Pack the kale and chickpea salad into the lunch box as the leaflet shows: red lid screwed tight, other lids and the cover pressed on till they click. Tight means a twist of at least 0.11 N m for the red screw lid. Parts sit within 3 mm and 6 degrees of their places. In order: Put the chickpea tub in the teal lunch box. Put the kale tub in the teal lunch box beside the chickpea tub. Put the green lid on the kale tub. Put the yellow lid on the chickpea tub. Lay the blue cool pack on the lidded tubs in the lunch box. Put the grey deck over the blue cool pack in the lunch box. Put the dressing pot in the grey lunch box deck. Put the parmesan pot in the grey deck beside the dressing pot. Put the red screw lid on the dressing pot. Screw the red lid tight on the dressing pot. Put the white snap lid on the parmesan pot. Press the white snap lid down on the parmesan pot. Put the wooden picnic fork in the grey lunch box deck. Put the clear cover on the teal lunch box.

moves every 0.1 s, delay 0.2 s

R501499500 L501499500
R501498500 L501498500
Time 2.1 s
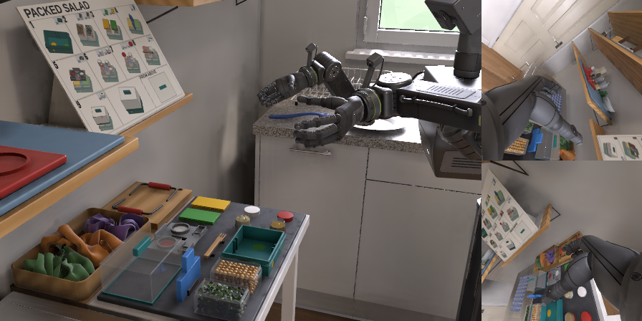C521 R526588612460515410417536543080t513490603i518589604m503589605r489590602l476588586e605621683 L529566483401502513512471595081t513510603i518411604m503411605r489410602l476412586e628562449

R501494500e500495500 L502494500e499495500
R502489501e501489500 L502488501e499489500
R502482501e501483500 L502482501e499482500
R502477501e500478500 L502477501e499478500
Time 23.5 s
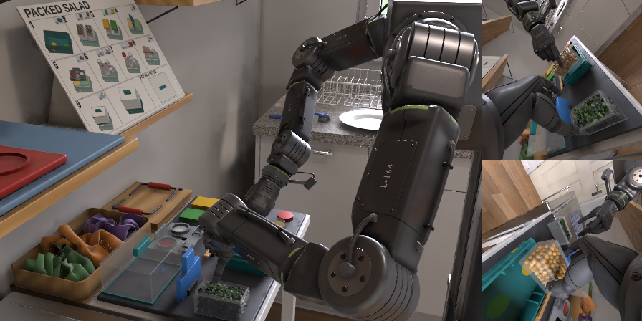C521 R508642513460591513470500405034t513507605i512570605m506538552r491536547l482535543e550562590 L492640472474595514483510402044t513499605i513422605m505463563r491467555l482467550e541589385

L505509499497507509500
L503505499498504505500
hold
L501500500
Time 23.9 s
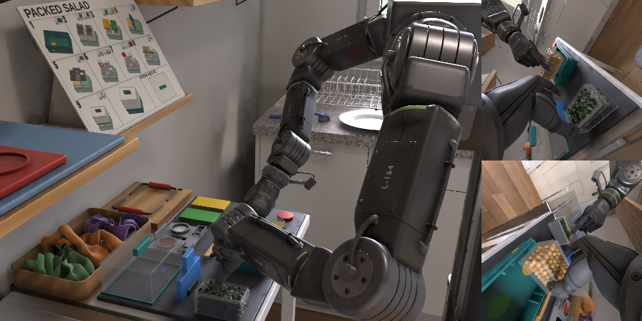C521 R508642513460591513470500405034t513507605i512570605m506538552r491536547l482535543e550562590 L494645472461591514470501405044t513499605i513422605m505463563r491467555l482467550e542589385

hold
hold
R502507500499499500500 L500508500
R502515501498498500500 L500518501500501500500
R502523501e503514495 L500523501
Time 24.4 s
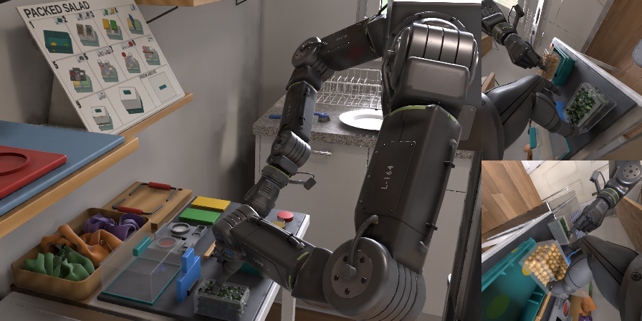C521 R508642513460591513470500405034t513507605i512570605m506538552r491536547l482535543e550562590 L494646472460591513468500405044t513499605i513422605m505463563r491467555l482467550e543590385

R502525500e503516493 L500521501
R501521500e502514493 L501514500
R501514500e502511494
R502507500e501505497
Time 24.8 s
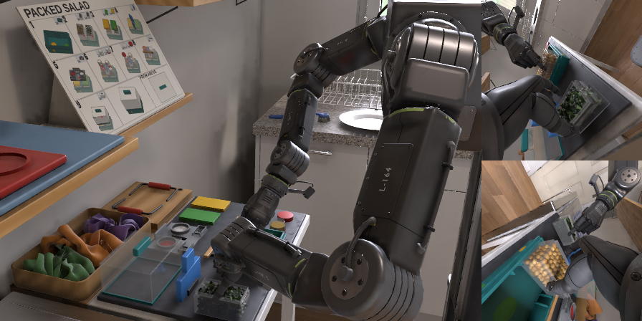C521 R508650513460591511471499404034t513507604i512570605m506538552r491536547l482535543e551566589 L494653472460591514467500405044t513499605i513422605m505463563r491467555l482467550e542591387

R502503500
hold
R501500500
hold
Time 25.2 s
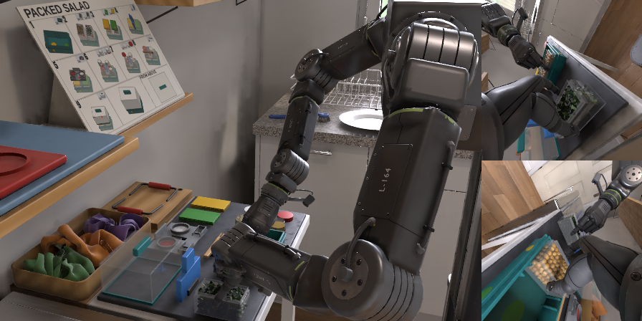C521 R508654513460591511471498404034t513507604i512570605m506538552r491536547l482535543e552569587 L494655472460591514467500405044t513499605i513422605m505463563r491467555l482467550e543592388

Rt500518498i502481498 Lt500499500i500503500
Rt500506500i501494500 Lt500496500i500506500
R501499500t500499500i500501500
R501498500t500499500i500501500 Li500506500
R501496500t500499500i500502500 Lt500497500i500506500
R500487500t500498500i500502500 Lt500497500i500505500
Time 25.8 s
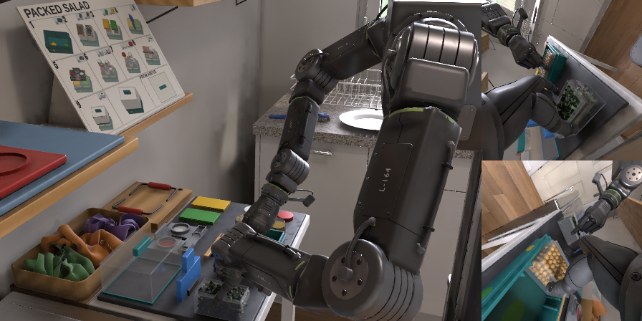C521 R508654513460591511471498404037t513505605i512571605m506538552r491536547l482535543e552569587 L494655472460591514468500405038t513496605i513428605m505463563r491467555l482467550e543592388

R499477503t500495500i500505500m500499502r500499501l500500501 Lm500500499
R493469513i500505500m500499505r500498503 Lt501488500i501512499m500500498r500499498l500500498
R486468525500501500500t500497500m500498506r500499505l501498504 Lt501479498i502521497m500500497r500500497l501500498
R479480538m500499506l501497504 Lt501477498i502522496m500500497
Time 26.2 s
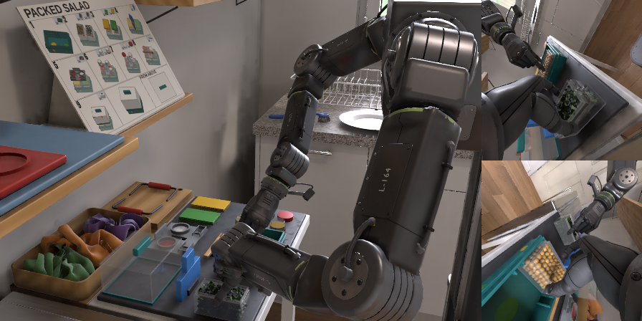C521 R508648514460591511471499404042t513502605i512575605m506538553r491535547l481535543e551566589 L494655472460591514468500405036t513496605i513430605m505463562r491467555l482467550e543592388

R474497547m500500505r500500502l501499504 Lt501475497i502523496m500500497r500500498l501499498
R471509552t500501500r500500502l500500503 Lm500500497r500500498l501500498
R470514554501501500500 Lr500500498
R470515553m500500501r500500502 Li502523495m500500497r500500498l500500498
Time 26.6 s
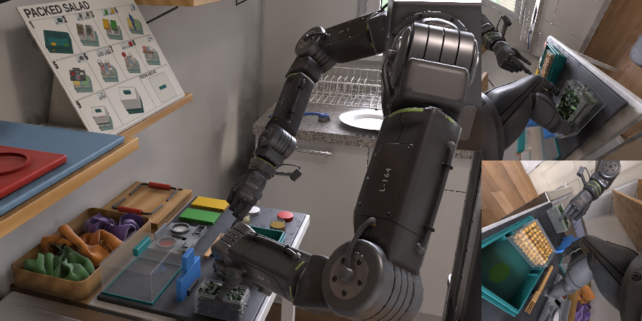C521 R500643528460591511470498404044t513500605i512578605m506536561r491534552l482533548e552556594 L494655472460591514468500405034t513494605i513432605m505463559r491466552l482467548e543592388

R470515553r500500502l500500501 L501497499
R471515552501501500500 L501488500m500500498r500499498l500500498
R471515552 L501476502m500500498r500499498l500499498
R472514551r500500501 L504464509
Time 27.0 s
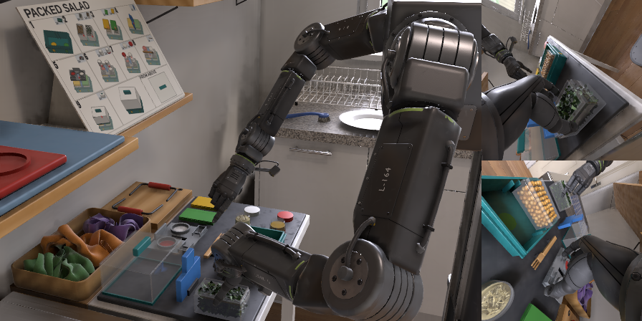C521 R488649547460591512470499405043t513501604i512578605m506536562r491534554l482533549e551553595 L494654472460591514468500405034t513494605i513432605m505463555r491466550l482467545e543592388

R473513548 L507458518
R479511539501502500500 L511464531m500499499r500499499l500499499
R485507528 L515474541
R493504515 L518485548
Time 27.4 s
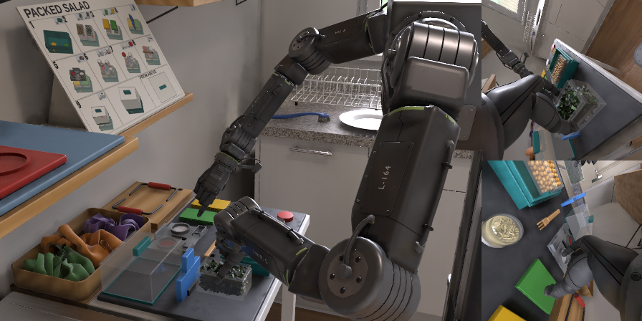C521 R478654565460591512469499405043t513501604i512578605m506536562r491534555l482533550e547556591 L495642476460591514468500405034t513494605i513432605m505463554r492465548l482466544e542590386

L519490551e501524543
R500499501500500501500 L520494552
R501499499 L520494552
L520495552
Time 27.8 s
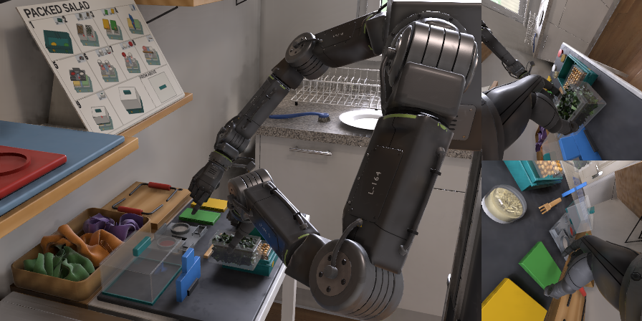C521 R475656570461591513468500405043t513501604i512578605m506536562r491534555l482533550e545559589 L501637493460591513468500405035t513494605i513432605m505462553r492465547l481465543e541597398

L519494552501500500500
L519495551
L519496551
L519502548
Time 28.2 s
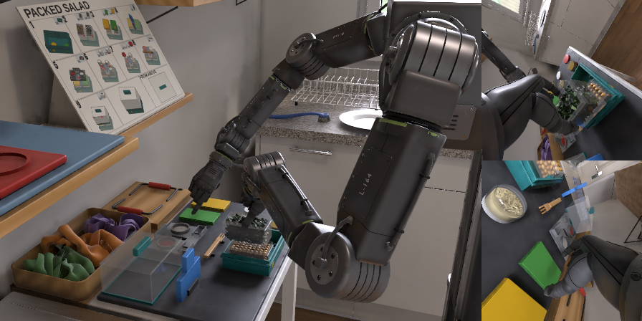C521 R475656570460591513468499405043t513501604i512578605m506536562r491534555l482533550e546559589 L507635513460591513468500405035t513494605i513432605m505462553r492465547l481465543e541603415

L518510544
L513518530
L507521515
L503516504
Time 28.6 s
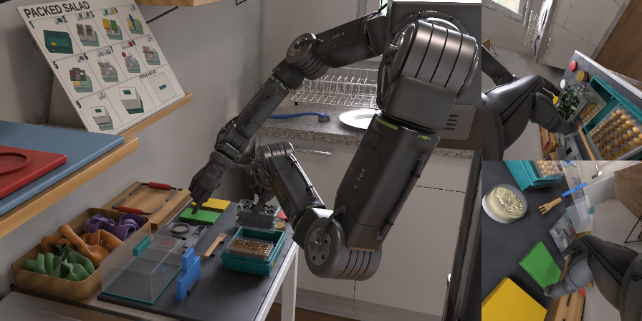C521 R475656570460591513468499405043t513501604i512578605m506536562r491534555l482533550e546559589 L513637530460591513468500405035t513494605i513432605m505462553r492465547l481465543e543605431

hold
hold
hold
hold
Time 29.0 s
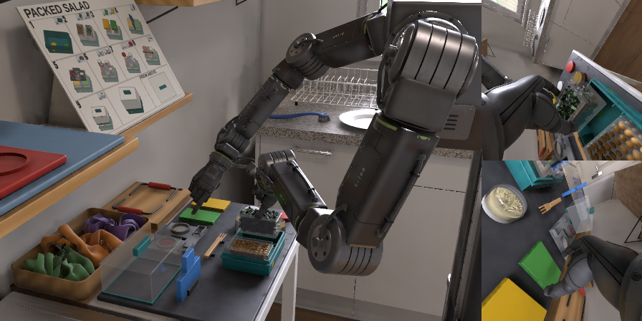C521 R475656570460591513468499405043t513501604i512578605m506536562r491534555l482533550e546559589 L514642533460591514468500405035t513494605i513432605m505462553r492465547l481465543e544606435

hold
hold
R500499498 L501499498
hold
hold
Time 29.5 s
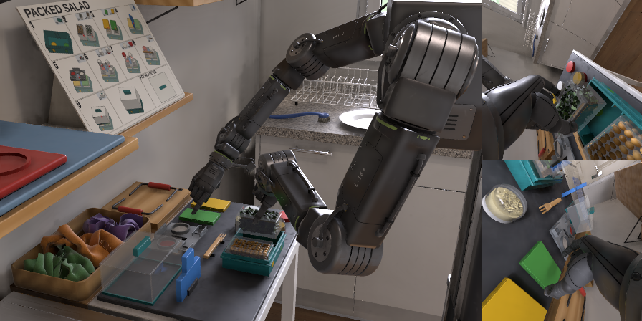C521 R475656570460591513468499405043t513501604i512578605m506536562r491534555l482533550e546559589 L514642533460591514468500405035t513494605i513432605m505462553r492465547l481465543e544606434

Lt502476497r500499499
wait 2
R502507499501500500500 L500506497501499499500
R502514499 L500514496503499499500
R502518499 L500523496
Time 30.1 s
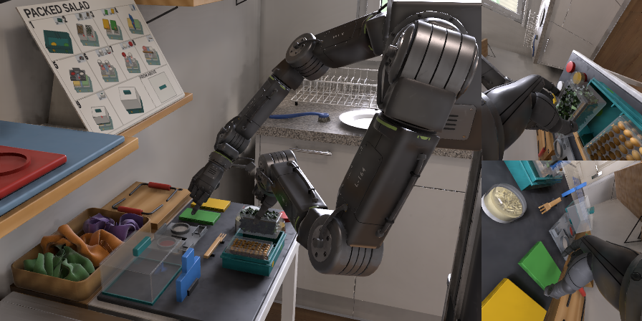C521 R474656570460591513468499405043t513501604i512578605m506536562r491534555l482533550e546559588 L514642532460591514468500405035t513494605i513432605m505462553r492464547l481465543e544606434

R501516499 L501526498
R501511499 L501523498
L501517499
hold
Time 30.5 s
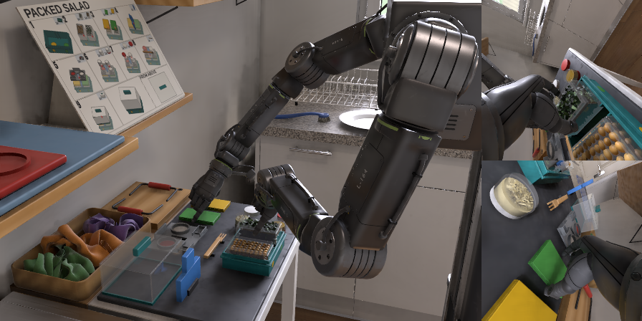C521 R475662570460591513468500405043t513501604i512578605m506536562r491534555l482533550e545564585 L514650532461591516468503405035t513494605i513432605m505462553r492464547l481465543e545606433

hold
L501502498
Le503501502
R501499499
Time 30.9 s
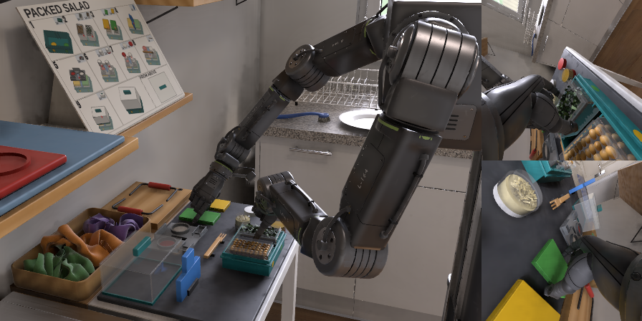C521 R475663570460591513468500405043t513501604i512578605m506536562r491534555l482533550e545566584 L514653532461591516468504405035t513495605i513432605m505462553r492464547l481465543e546606434

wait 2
Rt500502500i501498500 Lt501481498i502517497
Rt500505500i501496500 L500500499t500494500i500506500
Ri500496500 L500499499t500501500i500499500
Rt500504500i500495500 L500497499t500501500i500499500
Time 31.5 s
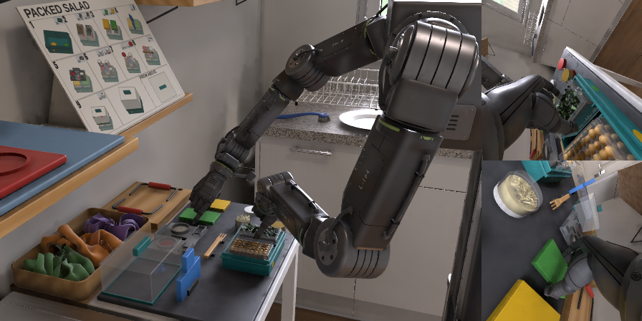C521 R475663570460591513468500405043t513501604i512577605m506536562r491534555l482533550e545566585 L514653532461590517468504405035t513495605i512432605m505462553r492464547l481465543e546607434

Rt500503500i500495500 L500487498500499499500t500502500i500499500
Rt500503500 L498478496500497498500t500502500i500498500
Rt500504500i500495500 L493474491501492496500t500505500i500493500m500500501r500501501l500500501
Rt501514499i501486499m500500498r500500498l501500499 L488477486502486493500t500503500m500501505l500500502
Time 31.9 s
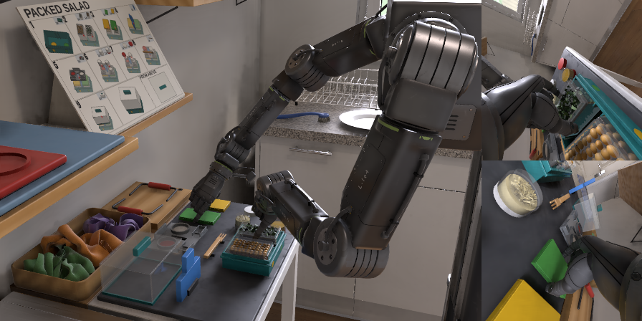C521 R475663570460591513468500405036t513506604i513572605m506536562r491534555l482533550e545565585 L514652532461591516469503405038t513497605i512429605m505462553r492464547l481465543e546607434

Rt502524497i502476497m500500497l501500498 L484484482503482491500t500501500m500500505r500502505l501502504
Rt501526496i502475496r500500497 L482490480504481490500t500499500m500500505r500501504l500501503
Rt501528495i502473494m500500497l501500498 L482494480504481491500m500500505l501501504e505501490
Rr500500498l501500498 L482495480504481491500t500499500r500500502l500501503e499500489
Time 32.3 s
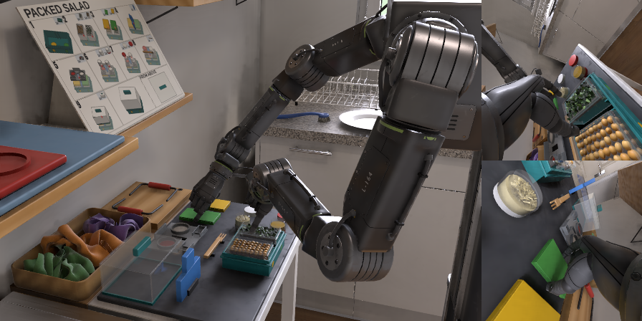C521 R475663570460591513468500405033t513507604i513570605m506537560r491534554l482533549e545565585 L510644528466593513483507402045t513500605i512423605m505463557r492465549l482466545e548607431

Rm500500497r500500498 L482496480503481490500e495498487
R501497498t502528495i503474495r500500498l500500498 L482496480503481490500r500500502e492498487
R501487498 L482495480503480490500l501500501e492497487
R502476497m500500498r500500498l500500498 L482495480504480491500r500500502e493497487
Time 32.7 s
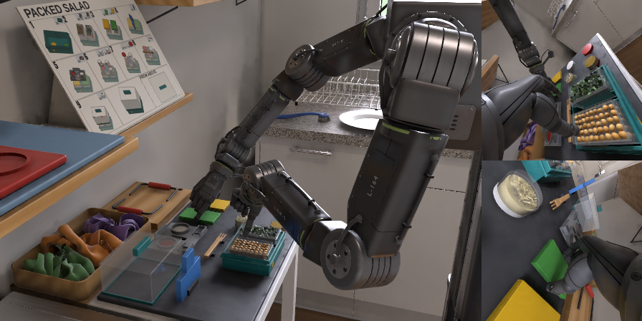C521 R475663570460591513468500405033t512507605i512570605m506537557r492534552l483533546e545565585 L504642521475596510508513401044t513499605i512423605m505463562r492466552l482467549e549607427

R509462491 L482495480504481491500e497498490
R518455482 L482496480504481490500
R531462470m500501498r500501498l500501499 L482495480504481490500r500500501
R540474460 L483495480503481490500
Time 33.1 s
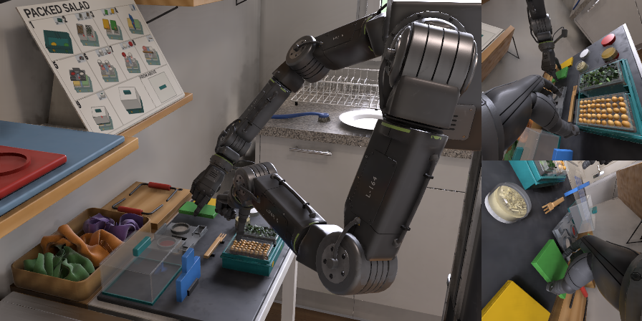C521 R475656569460591514468500405033t513507605i512570605m506537555r492534549l482533544e546559589 L497641514485598510533514407044t513499605i512423605m505463562r492466554l482467550e547606423

R545486454 L483496480503481491500
R546491452 L482496480503480491500
R547494452 L482496479503480490500e500500498
R547494452 L482496479503481490500e494498494
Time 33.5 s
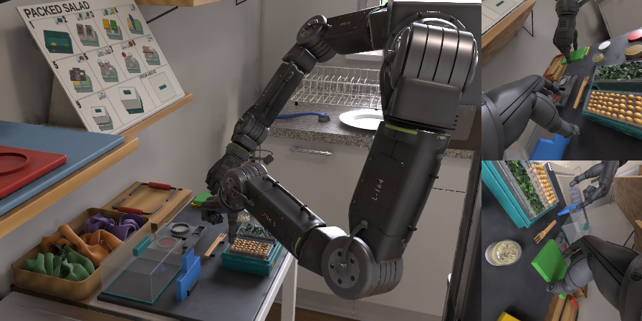C521 R488645557460590514468500405034t513507605i512570605m506538553r492535548l482534543e554549598 L491640507495599512555513418044t513499605i512423605m505463562r492466555l482467550e549607422

R546495453 L481496479503481490500e494498495
R543496455e510514500 L482496480504481491500e497499500
R533503467 L482496480503480491500
R521510479 L483496480503481490500
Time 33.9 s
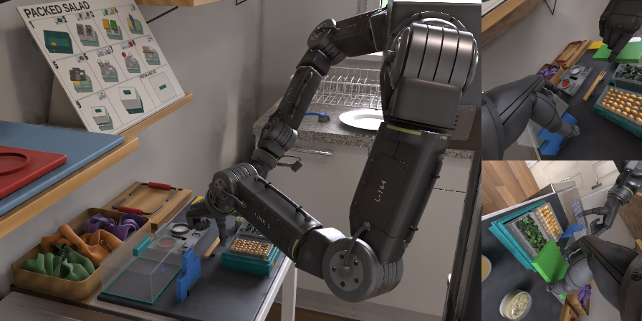C521 R505643540460591514468500405034t513507605i512570605m506538553r492535548l482534543e561552600 L485638500504599516575508434044t513499605i512423605m505463562r492466555l482467550e548607421

R511510490 L483496480503481490500e495499500
L484496481503482491500e490497495
R501501498 L487497485502486493500e491497495
L491497489502490495500e494498498
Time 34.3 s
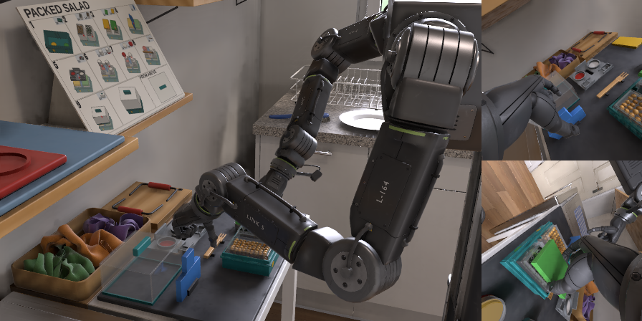C521 R514646532460591514468500405034t513507605i512570605m506538553r492535548l482534543e563558599 L479637493512597522589500454044t513499605i512423605m505463562r492466555l482467550e548607421

L495498493
hold
L501499498500499500500
L501500499
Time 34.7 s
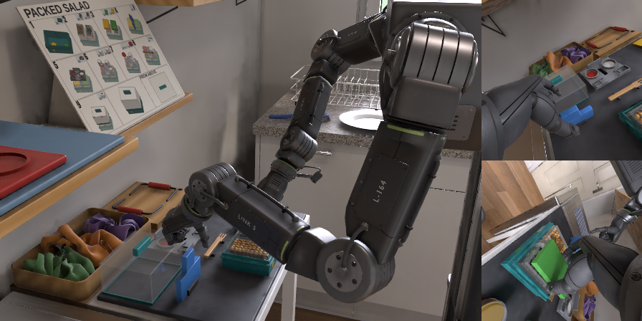C521 R514646531460591514468500405034t513507605i512570605m506538553r492535548l482534543e563558599 L475636489515595527594494467044t513499605i512423605m505463562r492466555l482467550e546606420

hold
R501500499
R501504499
R501508499500499501500
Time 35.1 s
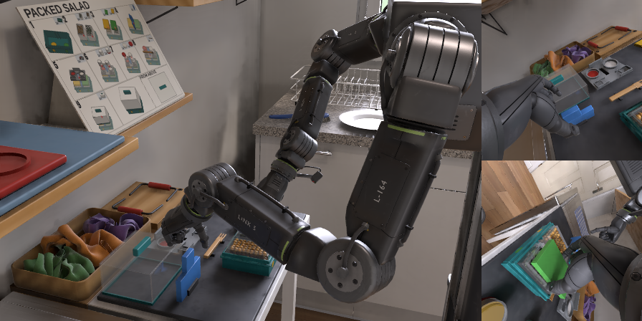C521 R514646531460591513468500405034t513507605i512570605m506538553r492535548l482534543e563558599 L474636489515595527595494468044t513499605i512423605m505463562r492466555l482467550e546606420

R501510499
R501510500
R501508499
hold
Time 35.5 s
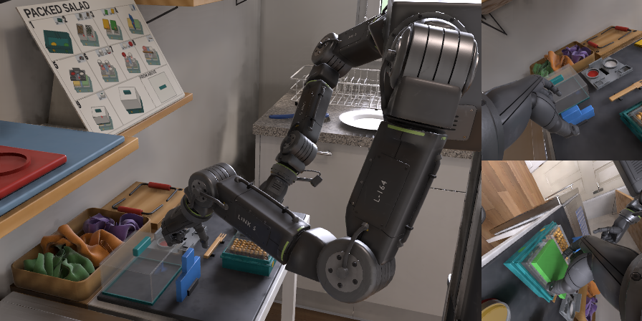C521 R514649531459590513469500405034t513507605i512570605m506538553r492535548l482534543e563560599 L474636489515595527595494468044t513499605i512423605m505463562r492466555l482467550e546606420

R501501499
hold
hold
R501502500
R501504500
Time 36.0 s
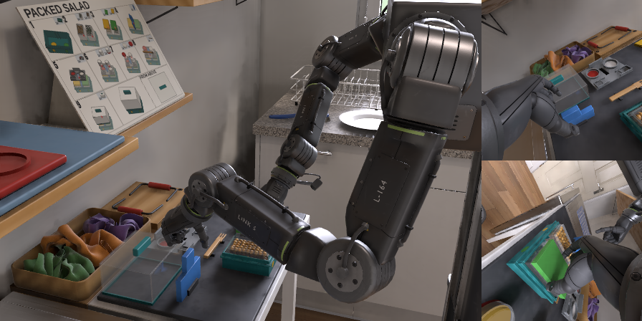C521 R514650531459590513469500405034t513507605i512570605m506538553r492535548l482534543e564562598 L474636489515595527595494468044t513499605i512423605m505463562r492466555l482467550e546606420

R501506500
R500507500
R500508500
R500509500
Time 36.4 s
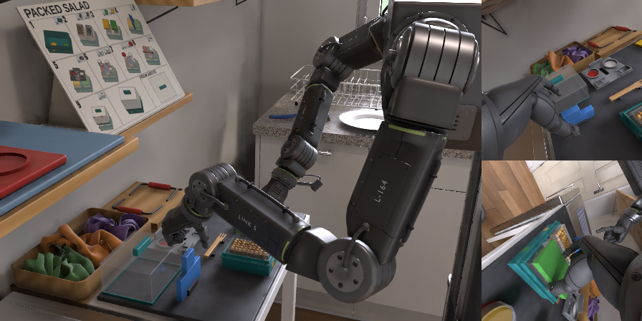C521 R514651531459590513469500405033t511507605i512570605m506538553r492535548l482534543e564563598 L475636489515595527595494468044t513499605i512423605m505463562r492466555l482467550e546606420

hold
L500499500
R500500500
R500496500
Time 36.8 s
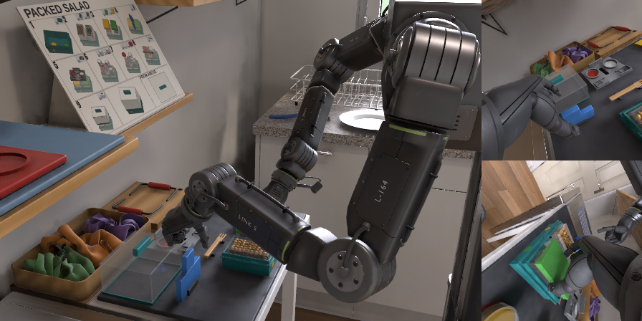C521 R514652531459590513469500405033t510507604i511570605m506538553r492535548l482534543e564564597 L475636489515595527595494468044t513499605i512423605m505463562r492466555l482467550e546606420

R500496500
hold
hold
hold
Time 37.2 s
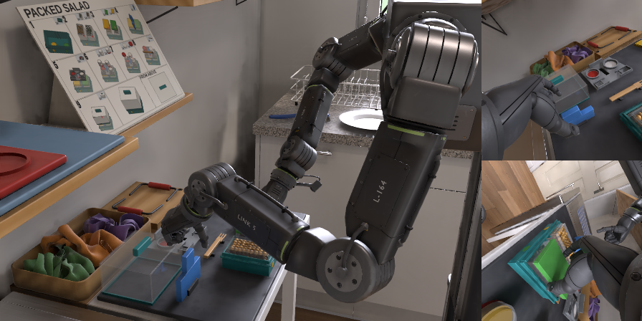C521 R514652531459590513469500405034t512507605i512570605m506538553r492535548l482534543e564563598 L474636489515595527595494468044t513499605i512423605m505463562r492466555l482467550e546606420

hold
R501499499t502521497i502480497r500501500l500501500
Rt501507500i501493500
R501498499t500499500i500501500r500499500l500499500
R501495499i500501500r500499500l500499500
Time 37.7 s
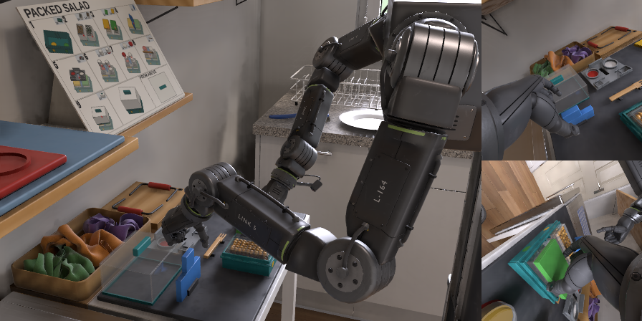C521 R514651531459590513469500405034t513507605i513570605m506538553r492535548l482535543e564563598 L475636489515595527595494468044t513499605i512423605m505463562r492466555l482467550e546606420

R500487500t500499500i500502500
R498480503t500498500i500502500
R491480517t500495500i500505500m500500501r500500501l500500501
R483487531i500505500m500499505l501499502
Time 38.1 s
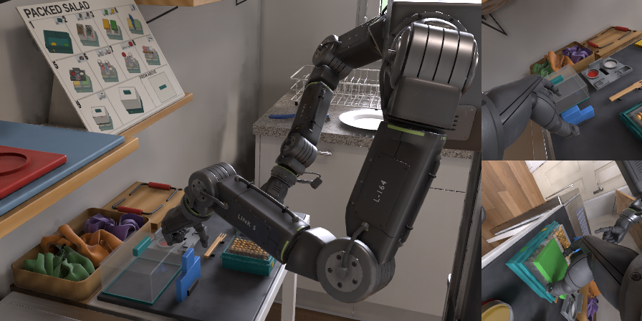C521 R514649531459590513469500405038t513505605i513573605m506538553r492534548l482534543e564561598 L474636489515595527595494468044t513499605i512423605m505463562r492466555l482467550e546606420

R476497544t500497500m500500505r500500504l501499504
R473504549m500500505
R472509551m500500505
R472510551t500501500r500500502l500500501
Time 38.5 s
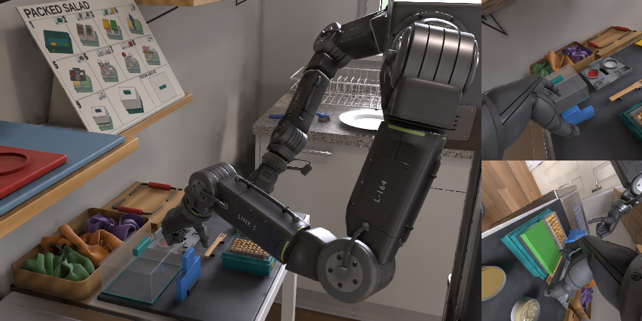C521 R507645543459590513469500405044t513500605i513577605m506537557r492534551l482533546e564554601 L475636489515595527595494468044t513499605i512423605m505463562r492466555l482467550e546606420

R472510551501501500500l500500501
R472510551r500500502l500500501
R472510551l500500501
R472510551m500500501r500500502l500500502
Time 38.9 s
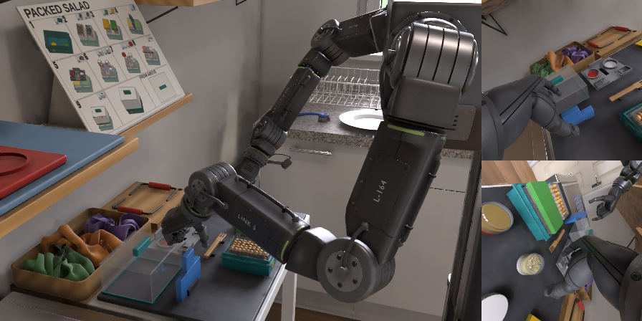C521 R497649561459590513469500405044t513501605i513578605m506537562r492534553l482533548e563552601 L474636489515595527595494468044t513499605i512423605m505463562r492466555l482467550e546606420

R473510549
R475510546501501499500
R480507536
R486504526
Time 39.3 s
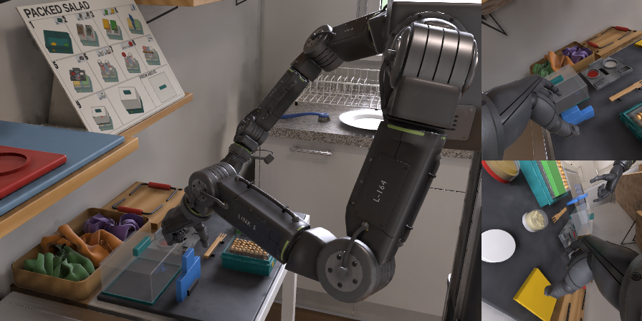C521 R486653580460591513469500405044t513501605i513578605m506537562r492534555l482533550e558555598 L474636489515595527595494468044t513499605i512423605m505463562r492466555l482467550e546606420

R493502514
hold
hold
hold
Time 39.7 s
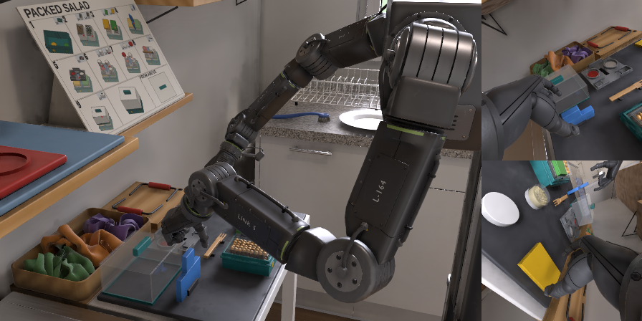C521 R481655589461591514468500405044t513501605i513578605m506537563r492534555l482533550e553560593 L474636489515595527595494468044t513499605i512423605m505463562r492466555l482467550e546606420

hold
R500499498500500501500
R497498496500500503500
R492496494499501506500
R486493491499502511500
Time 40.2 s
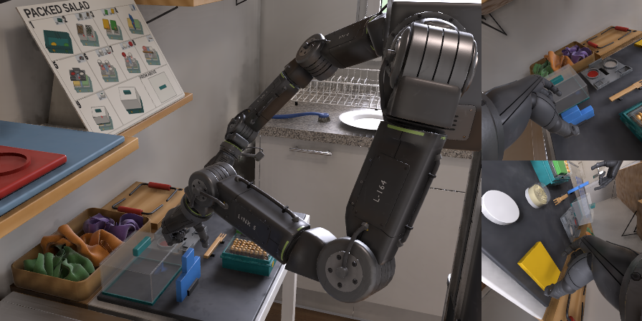C521 R481655589460591514468500405044t513501605i513578605m506537563r492534555l482533550e553560593 L474636489515595527595494468044t513499605i512423605m505463562r492466555l482467550e546606420

R481490489500503515500e503507499
R476487490502505519500e504507499
R474485492503507520500e505508498
R475484495505510520500e508510499
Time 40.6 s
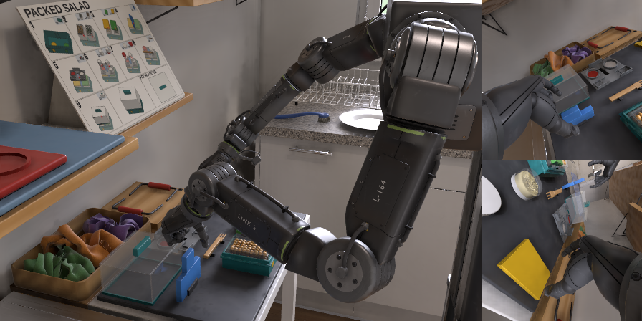C521 R475653586448584514466495406044t513501605i513578605m506537563r492534555l482533550e554562593 L475636489515595527595494468044t513499605i512423605m505463562r492466555l482467550e546606420

R478484500507512518500e509511500
R482486503509513514500e511512500
R488489505509513509500e512513499
R494492505509511503500e512512500
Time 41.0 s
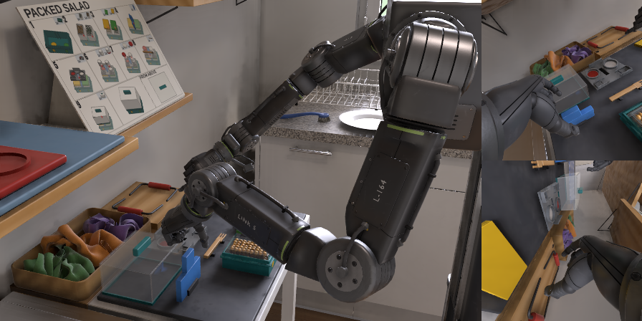C521 R465647585433569527456492411044t513501605i513578605m506537563r492534555l482533550e556565593 L474636489515595527595494468044t513499605i512423605m505463562r492466555l482467550e546606420

R501495507508509497500e513510501
R509498509507506490500e513506503
R518500510503502484500e513501505
R525500509499497479500e512496507
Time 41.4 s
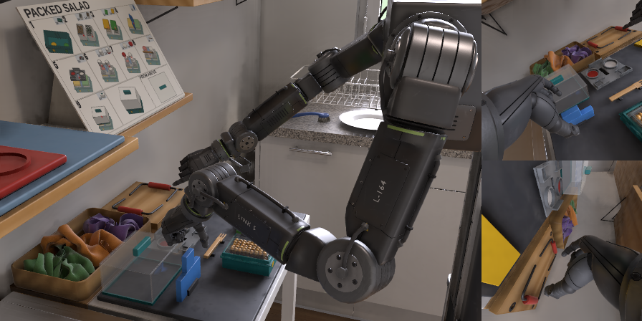C521 R463644588436564542445500417044t513501605i513578605m506537563r492534555l482533550e561569593 L474636489515595527595494468044t513499605i512423605m505463562r492466555l482467550e546606420

R530496505493491478500e510491509 L501500499
R530490500489487480500e509489510
R528484496486486484500e508488509
R523481493485487488500e506490507
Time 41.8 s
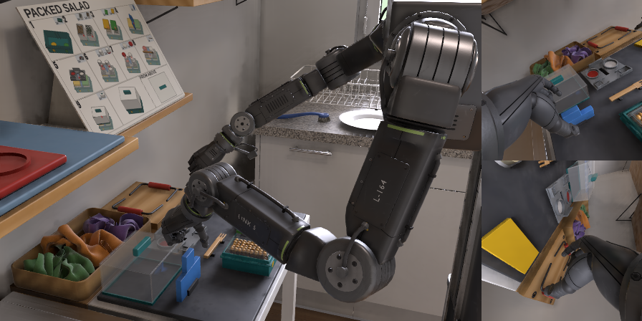C521 R472645592452579539450512414044t513501605i513578605m506537563r492534555l482533550e566568596 L474636489515595527595494468044t513499605i512423605m505463562r492466555l482467550e546606420

R517481493487489492500e503492505
R512485494490492496500e501495503
R506490496495495498500
R503495498
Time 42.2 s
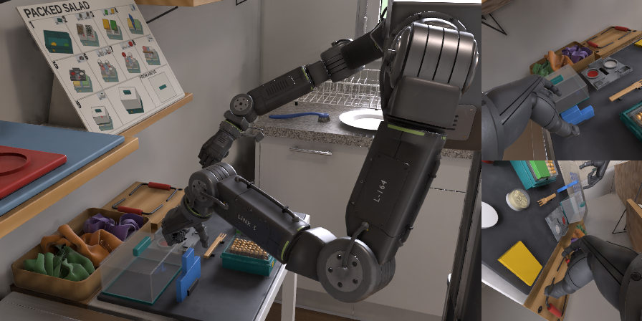C521 R480639589459590518465503406044t513501605i513578605m506537563r492534555l482533550e569564599 L475636489515595527595494468044t513499605i512423605m505463562r492466555l482467550e546606420

hold
hold
R501507499
R501516499499500500500
R501530499
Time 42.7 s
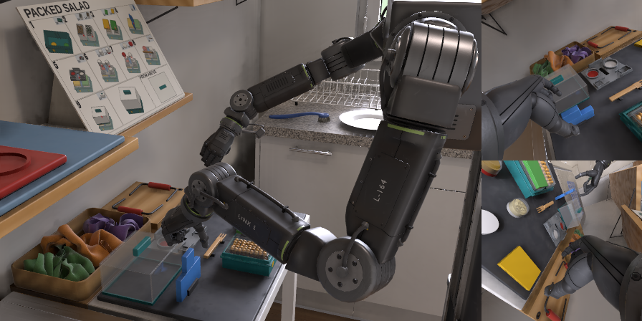C521 R481638589460591514468500405044t513501605i513578605m506537563r492534555l482533550e569563600 L474636489515595527595494468044t513499605i512423605m505463562r492466555l482467550e546606420

R501540498
R501539498
R501531498
R501517498
